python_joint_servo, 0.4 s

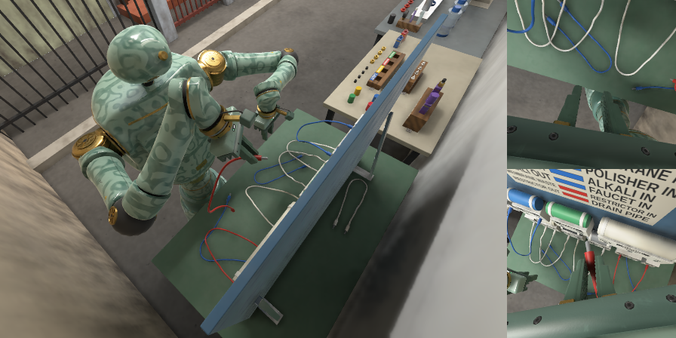R joints 104 11 -52 94 132 -139 97, 457 1 1370, 42 29 -86, 56 -83 0, 13. L joints 70 62 -59 139 138 -132 129, 309 244 1106, 1 0 -100, 10 -99 0, 30. Torso joints 415. Base. Camera 692 -229 1859, -37 36 -86, 76 64 -6
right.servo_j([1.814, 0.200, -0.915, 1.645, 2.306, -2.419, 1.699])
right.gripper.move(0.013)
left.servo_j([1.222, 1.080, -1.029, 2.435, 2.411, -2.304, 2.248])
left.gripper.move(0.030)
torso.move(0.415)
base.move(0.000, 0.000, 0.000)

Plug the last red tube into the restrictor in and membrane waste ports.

right.servo_j([1.817, 0.196, -0.918, 1.643, 2.307, -2.419, 1.702])
right.gripper.move(0.000)
left.servo_j([1.217, 1.086, -1.024, 2.437, 2.409, -2.301, 2.242])
base.move(0.009, -0.018, 0.019)
